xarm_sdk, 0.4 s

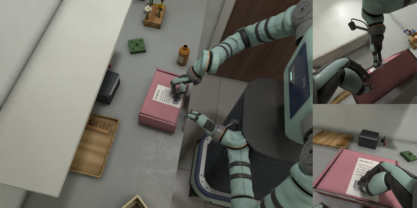R 426 -28 82, -6 55 -84, 91 -31 -27, 0, tips 13 38 102, 19 41 105, 4 34 100. L 359 30 68, 63 -41 -66, -71 6 -70, 12, tips 13 -27 104, 18 -52 105, 3 -52 105. Base. Camera 444 496 982, 5 -47 -88, -98 -21 5
right.set_servo_cartesian([426.3, -28.0, 81.9, -161.9, -28.5, 62.3])
right.set_gripper_position(0)
right.move_thumb(12.5, 37.6, 102.5)
right.move_index(19.0, 40.6, 104.9)
right.move_middle(4.0, 33.5, 99.8)
left.set_servo_cartesian([359.5, 30.1, 68.4, -133.4, -14.5, -109.6])
left.set_gripper_position(129)
left.move_thumb(12.7, -27.0, 104.2)
left.move_index(17.7, -51.9, 105.5)
left.move_middle(2.9, -51.8, 104.7)
base.move(0.0, 0.0, 0.0)

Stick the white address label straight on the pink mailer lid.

right.set_servo_cartesian([479.0, -32.9, 79.0, -161.8, -28.3, 62.2])
right.move_thumb(18.2, 72.4, 77.6)
right.move_index(15.6, 16.4, 88.7)
right.move_middle(4.0, 29.5, 97.5)
left.set_servo_cartesian([361.2, 29.8, 67.6, -133.4, -14.5, -109.6])
left.set_gripper_position(131)
left.move_thumb(12.9, -27.1, 104.1)
left.move_index(17.7, -52.0, 105.5)
base.move(0.1, 0.0, 0.0)
